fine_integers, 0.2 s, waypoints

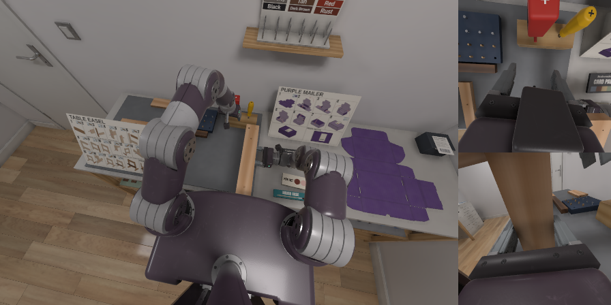R 430 -20 121, 0 100 -1, 100 0 0, 70. L 594 97 208, 38 -6 -92, -13 -99 2, 74. Base. Head 10 62. Camera 7 10 927, 46 8 -88, 17 -99 0
43047,-1974,12069,-12208,-12166,-12064,6974,59385,9672,20839,30359,-1874,6039,7352,0,0,0,1679,10830

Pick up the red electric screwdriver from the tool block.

43012,-1940,11990,-12235,-12118,-12018,5955,63473,9251,23206,30431,160,6286,7103,-9,5,-1,1699,10826
